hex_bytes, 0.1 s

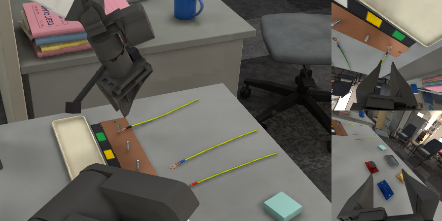R 133 575 390, 39 32 86, 82 -55 -17, 75. L -83 633 930, 32 91 28, -66 0 75, 26. Camera 696, 1 56 83, 100 -2 0

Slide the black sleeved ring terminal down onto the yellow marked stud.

8008008008008008000008137F782380B81F83FB82
